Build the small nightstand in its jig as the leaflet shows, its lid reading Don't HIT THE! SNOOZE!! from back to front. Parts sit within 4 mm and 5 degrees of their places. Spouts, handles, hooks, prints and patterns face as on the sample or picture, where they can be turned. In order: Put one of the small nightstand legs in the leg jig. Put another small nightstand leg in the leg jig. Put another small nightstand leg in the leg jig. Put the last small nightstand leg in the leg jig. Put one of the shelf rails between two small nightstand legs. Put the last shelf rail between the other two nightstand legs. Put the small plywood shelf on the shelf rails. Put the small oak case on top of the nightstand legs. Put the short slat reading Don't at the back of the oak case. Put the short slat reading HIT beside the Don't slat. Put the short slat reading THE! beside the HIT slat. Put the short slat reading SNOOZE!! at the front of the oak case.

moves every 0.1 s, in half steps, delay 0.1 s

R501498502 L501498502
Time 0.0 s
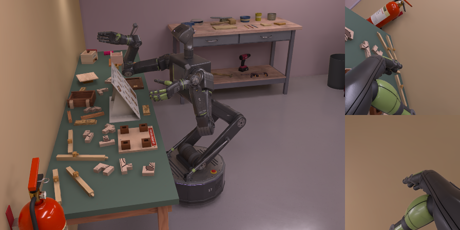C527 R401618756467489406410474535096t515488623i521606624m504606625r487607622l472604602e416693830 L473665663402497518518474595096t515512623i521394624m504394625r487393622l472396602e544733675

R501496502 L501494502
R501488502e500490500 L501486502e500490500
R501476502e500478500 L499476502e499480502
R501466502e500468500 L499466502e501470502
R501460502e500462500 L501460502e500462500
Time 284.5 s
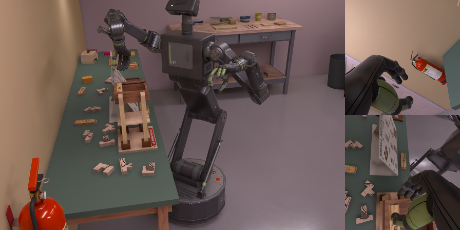C527 R426637668474594477530531590039t515520625i521574625m504574625r488575622l472576610e418585726 L549642603463574443580556521033t515477624i524429625m506429625r490460566l479461559e614679667

B499496505
hold
hold
hold
hold
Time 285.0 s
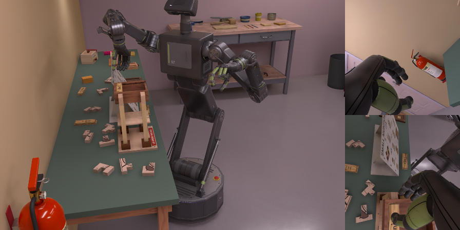C527 R426637667475594476528530591039t515520625i521574625m504574625r488575622l472576610e417585726 L550643605464574443579556523033t515477624i524429625m506429625r490460566l479461559e614679671

hold
hold
hold
hold
R490504504500508496500t500492500i500508501m500507501r500507500l500507500
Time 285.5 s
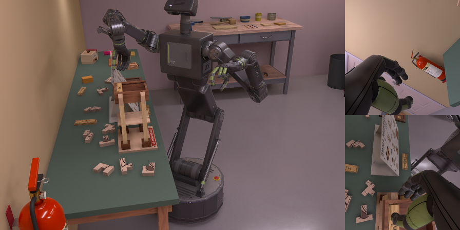C527 R426637667475594476528531591039t515520625i521574625m504574625r488575622l472576610e417585726 L550642606464574442579556523033t515477624i524429625m506429625r490460566l479461559e614679671

R480510505500516493500t500486500i500514501m500513501r500513500l500513499
R468514506503522489500i500512500m500512500
R462518507502528485500
R459522506501532483500
R458524505501532483500e480524505
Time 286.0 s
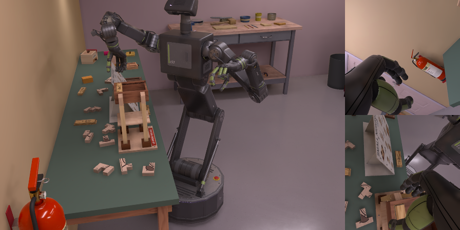C527 R419641668480596482548526584066t515507625i521587625m504587625r488587622l472589609e411591727 L550642605464574443579556523033t515477624i524429625m506429625r490460566l479461559e614679671

R459522506502532485500
R459522506502534485500
R458524507501534483500
R456524509499534484500
R457526510499532484500
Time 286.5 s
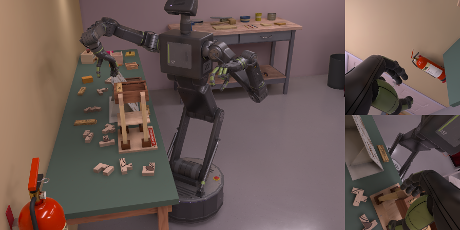C527 R409647669490599488573516567067t515506625i521587625m504588625r488587622l472589609e407597729 L550642605464574442579556523033t515477624i524429625m506429625r490460566l479461559e614679672

R459530514499534484500
R461534517498534482500
R463538520498532482500
R465542527497534483500
R468548532495534484500
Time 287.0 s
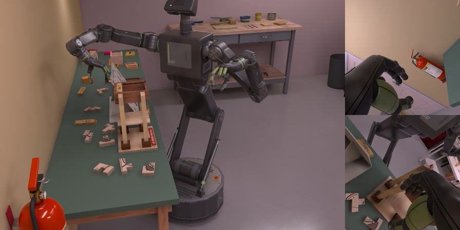C527 R399657672503599489591502540067t515506625i521587625m504588625r488587622l472589609e400607734 L550642605464574442579556523033t515477624i524429625m506429625r490460566l479461559e614679672

R472556538495532484500e468552562
R475564546493532485500
R477566550491534485500
R478568551491534485500
R478570551491532485500e488556580
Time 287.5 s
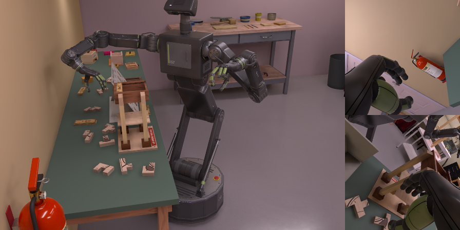C527 R391675683513597479599488506067t515506625i521587625m504588625r488587622l472589609e390622757 L550642606464574442579556523033t515477624i524429625m506429625r490460566l479461559e614679671

R478570551491532485500e494550574
R478568551491534485500
R479568550491534485500
R479566550492534486500e507542561
R479564546494534487500e510544555
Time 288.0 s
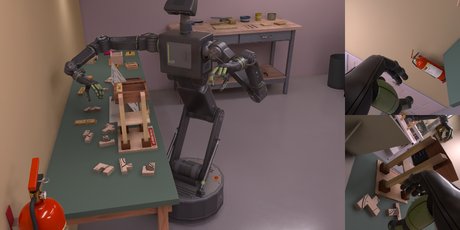C527 R385694697519592466593473477067t515506625i521587625m504588625r488587622l472589609e390634776 L550642606464574442579556523033t515477624i524429625m506429625r490460566l479461559e614679671

R478550537500534488500e510534543
R477538528506536491500
R477528519510536494500
R478520514513534494500
R477514509515532493500
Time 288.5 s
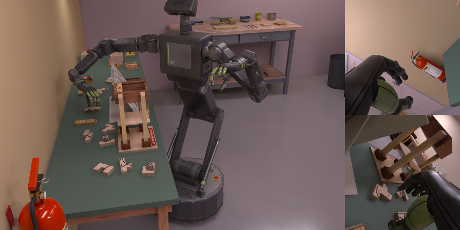C527 R378707705515592464577467446067t515506625i521587625m504588625r488587622l472589609e393639785 L550642606465574442579556523033t515477624i524429625m506429625r490460566l479461559e614679671

R480510505516532495500
R478506502518532496500
R477502500520532497500
R477500498521532496500
R479500497521532496500
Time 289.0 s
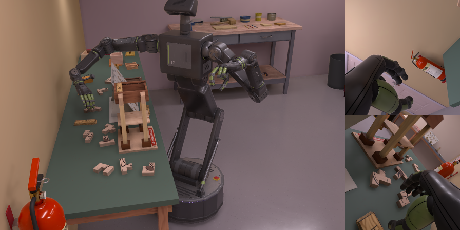C527 R371710706510597477555475421067t515506625i521588625m504588625r488587622l472589609e393638787 L550642606465574442579556523033t515477624i524429625m506429625r490460566l479461559e614679671

R479502497521530496500
R477504498521530496500
R476510496521530496500
R479516497520530497500
R482532497518526498500
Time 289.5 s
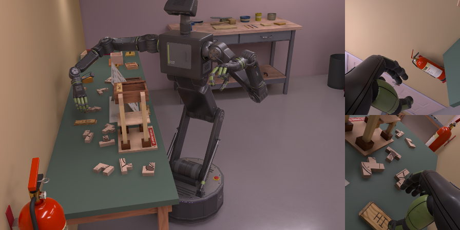C527 R365711705510599493532490406067t515506625i521588625m504588625r488587622l472589609e392637785 L550642606465574442579556523033t515477624i524429625m506429625r490460566l479461559e614679671

R487548498513520499500
R493554500506510499500
R498546501
R501526502
hold
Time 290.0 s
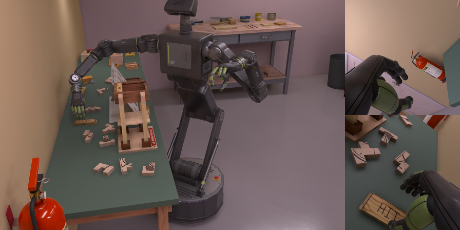C527 R362724705511599501517499402067t515506625i521588625m504588625r488587622l472589609e392641779 L550642606465574442579556523033t515477624i524429625m506429625r490460566l479461559e614679671

hold
hold
hold
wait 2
R503496498
hold
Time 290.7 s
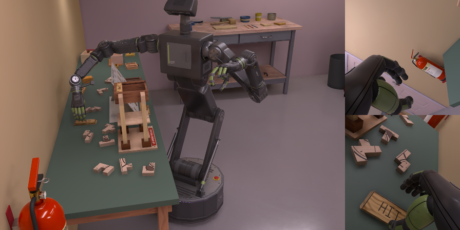C527 R362725705511599501518499402067t515506625i521588625m504588625r488587622l472589609e392641779 L550642606465574442579556523033t515477624i524429625m506429625r490460566l479461559e614679671

hold
R501498502
hold
R501506506
R501518516503500501500
R500528519
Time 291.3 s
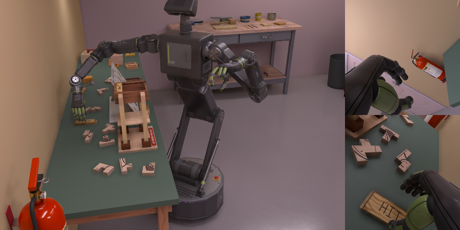C527 R362726705511599501518499402067t515506625i521588625m504588625r488587622l472589609e392641779 L550642606465574442579556523033t515477624i524429625m506429625r490460566l479461559e614679671

R500534514
R500534507t500503500i500498500m500499500r500497500l500498501
R501526502t500507500i500496500m500498500
R501514502t500502500i500498500m500499500
R501504502t500506500i500496500m500497500
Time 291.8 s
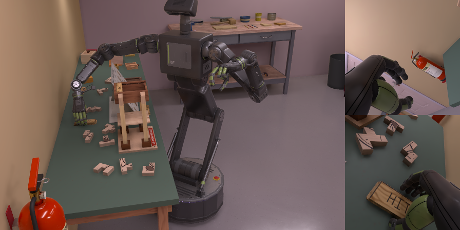C527 R362735708511599502518500402061t515510625i521585625m504586625r488585622l472588610e392645777 L550642606465574442579556523033t515477624i524429625m506429625r490460566l479461559e614679671

Rt500499500i500499500m500498500
Rt500504500i500495500m500495500r500495500l500496500
Rt500504500i500495500m500495500
Rt500504500i500495500m500495500r500495500
Rt500504500i500495500m500495500r500495500l500497499
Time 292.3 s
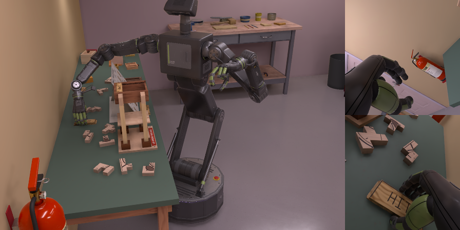C527 R362735708510599502518500402051t515514625i521579625m504581625r488580622l472583610e392646777 L550642606465574442579556523033t515477624i524429625m506429625r490460566l479461559e614679671

Rt500504500i500495500m500495500r500495500
Rt500504500i500495500m500495500r500495500l500496500
Rt500499500i500501500m500495500r500494500l500494500
Ri500501500m500495500r500494500l500494500
Rt500503500i500498500m500500499r500496500l500493500
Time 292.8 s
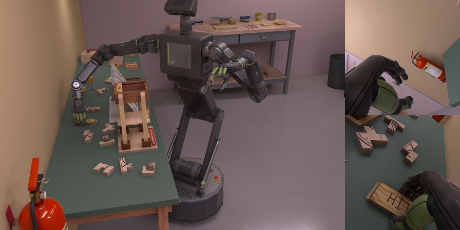C527 R362735708510599502518500402045t515515625i521576625m504573626r488572622l472575609e392646777 L550642606465574442579556523033t515477624i524429625m506429625r490460566l479461559e614679671

Rt500510499i500495500m500501500r500499499
Rt500515497i500493499m500500499r500499499
Rt500513498m500497499r500497499
Rt500512498i500492499m500495499r500497499l500499500
hold
hold
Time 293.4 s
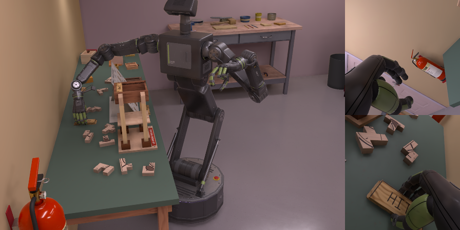C527 R362735708510599502518500402042t516517624i521574626m504573625r487572622l472571609e392646777 L550642606465574442579556523033t515477624i524429625m506429625r490460566l479461559e614679671

Rm500497499
hold
R501494502
R503478501
R503456501
R502434499
R503420498
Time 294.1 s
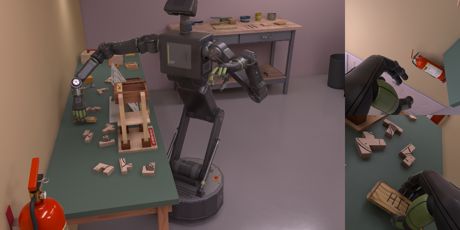C527 R362729708510599502518500402042t516517624i521574626m504573625r487571621l472570609e392644779 L550642606465574442579556523033t515477624i524429625m506429625r490460566l479461559e614679671

R510410489499506498500
R516404481501510497500
R522404475501514494500
R526406470500516493500e501472513
R528410466502518492500e500474507
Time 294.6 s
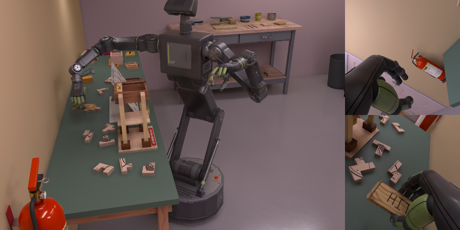C527 R366704703513599502509500400042t516517624i521574626m504573625r487571621l472570609e393635787 L550642606465574442579556523033t515477624i524429625m506429625r490460566l479461559e614679671

R529410463502520492500e499480503
R531414462502520492500e499484498
R531410462502520492500e499482491
R531408462502520492500e497480488
R529410463502520492500e497480483
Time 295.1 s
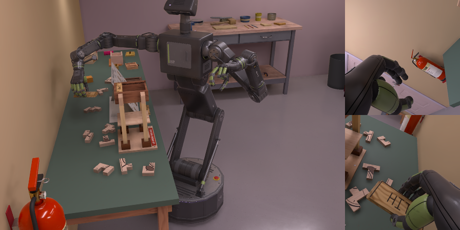C527 R374680693520598500491502400042t516517624i521574626m504573625r487571621l472570609e393629787 L550642606465574442579556523033t515477624i524429625m506429625r490460566l479461559e614679671

R529410463502520492500e495478477
R530412465502520492500e495476473
R528416466500518493500
R524428471501516494500
R520442476501514494500
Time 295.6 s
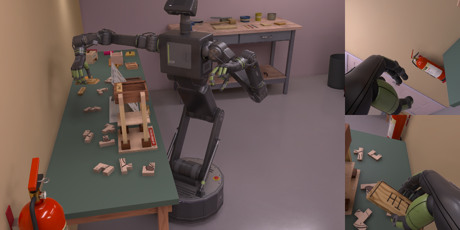C527 R381657682526596498473505404042t516517624i521574626m504573625r487571621l472570609e392623781 L550642606465574442579556523033t515477624i524429625m506429625r490460566l479461559e614679671

R516456483501510497500
R507474493
hold
R501498502499500498500
hold
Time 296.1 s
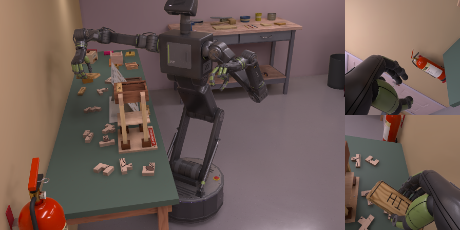C527 R384649679528596497468506406042t516517624i521574626m504573625r487571621l472570609e391620777 L550642606464574442579556523033t515477624i524429625m506429625r490460566l479461559e614679671

B500501499
Rt499513498i500492498r501499500 B496508493
B489520482
B482533470
R518488502 B477542462
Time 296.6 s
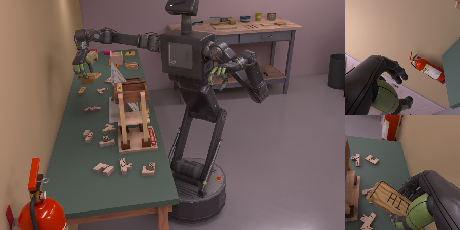C527 R386651684529596496464507407042t515517624i521574625m504573625r488572622l472570609e396620780 L549642604463574444581556520033t515477624i524429625m506429625r490460566l479461559e617679669

B474548457
B475548458
B478543462
R490506498502500499500 B483533470
B489520481
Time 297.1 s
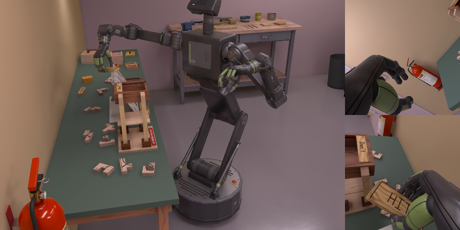C527 R409649701526596491451506413042t515517624i521574625m504573625r488572622l472570609e431620795 L559642598454573450582557508033t515477624i524429625m506429625r490460566l479461559e632679652

hold
hold
hold
hold
hold
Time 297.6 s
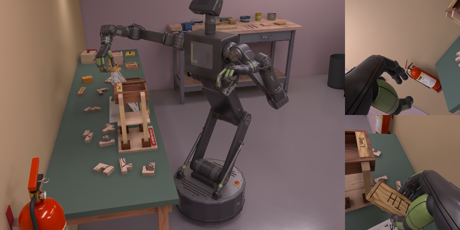C527 R409650704527596491449507414042t515517624i521574625m504573625r488572622l472570609e438620798 L556642598454574451583556506033t515477624i524429625m506429625r490460566l479461559e634679648

hold
Rt501513498r500498500
hold
hold
R513492488501506501500
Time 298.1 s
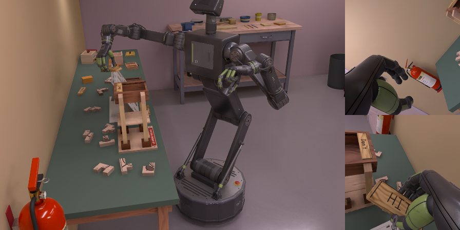C527 R410649704527596491449507414042t515517624i521574625m504573625r488572622l472570609e438620798 L558642597453574451582556506033t515477624i524429625m506429625r490460566l479461559e634679648

R529484472503512503500
R545476457504518504500
R553470446506522506500
R561466436507526507500
R565466432507528507500e496450432
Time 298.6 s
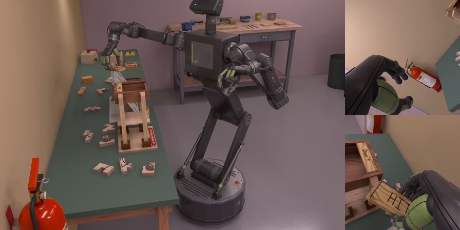C527 R420644693522597491436507424042t515517624i521574625m504573625r488572622l472570609e437616792 L558642598453574451582556506033t515477624i524429625m506429625r490460566l479461559e634679648

R567466431506530506500e500446425
R568466432504530507500e506444414
R574472435504530507500e513446410
R578480442506528506500e520450408
R586492451503528506500e524456413
